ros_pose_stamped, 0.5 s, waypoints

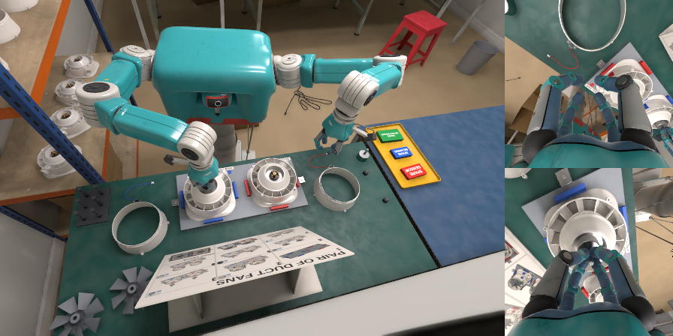R 485 -8 114, -9 -1 -100, -59 80 5, 4, tips 0 -7 124, 10 0 125, 0 10 124, -7 0 123. L 393 358 177, 1 -1 -100, 99 16 1, 27, tips 0 20 123, 20 0 123, 0 -20 123, -21 0 123. Base. Camera 848 78 764, -54 7 -84, 3 100 6
right_pose: {position: {x: 0.4846, y: -0.0083, z: 0.1140}, orientation: {x: 0.312, y: -0.949, z: -0.011, w: 0.043}}
right_gripper: {position: 0.0040}
right_thumb: {thumb_x: 0.0000, thumb_y: -0.0074, thumb_z: 0.1238}
right_index: {index_x: 0.0099, index_y: 0.0000, index_z: 0.1246}
right_middle: {middle_x: 0.0000, middle_y: 0.0100, middle_z: 0.1245}
right_ring: {ring_x: -0.0074, ring_y: 0.0000, ring_z: 0.1234}
left_pose: {position: {x: 0.3928, y: 0.3583, z: 0.1774}, orientation: {x: 0.648, y: 0.761, z: -0.001, w: 0.006}}
left_gripper: {position: 0.0275}
left_thumb: {thumb_x: 0.0000, thumb_y: 0.0204, thumb_z: 0.1230}
left_index: {index_x: 0.0203, index_y: 0.0000, index_z: 0.1231}
left_middle: {middle_x: 0.0000, middle_y: -0.0205, middle_z: 0.1230}
left_ring: {ring_x: -0.0205, ring_y: 0.0000, ring_z: 0.1231}
base: {forward: 0.0000, left: 0.0000, turn_left: 0.000}

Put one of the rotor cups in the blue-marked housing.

right_pose: {position: {x: 0.4849, y: -0.0083, z: 0.1190}, orientation: {x: 0.312, y: -0.949, z: -0.010, w: 0.044}}
right_gripper: {position: 0.0305}
right_thumb: {thumb_x: 0.0000, thumb_y: -0.0215, thumb_z: 0.1229}
right_index: {index_x: 0.0226, index_y: 0.0000, index_z: 0.1231}
right_middle: {middle_x: 0.0000, middle_y: 0.0223, middle_z: 0.1230}
right_ring: {ring_x: -0.0212, ring_y: 0.0000, ring_z: 0.1229}
left_pose: {position: {x: 0.3544, y: 0.4600, z: 0.1471}, orientation: {x: 0.648, y: 0.761, z: 0.003, w: 0.011}}
left_gripper: {position: 0.0288}
left_thumb: {thumb_x: 0.0000, thumb_y: 0.0212, thumb_z: 0.1230}
left_index: {index_x: 0.0211, index_y: 0.0000, index_z: 0.1235}
left_middle: {middle_x: 0.0000, middle_y: -0.0206, middle_z: 0.1233}
left_ring: {ring_x: -0.0205, ring_y: 0.0000, ring_z: 0.1234}
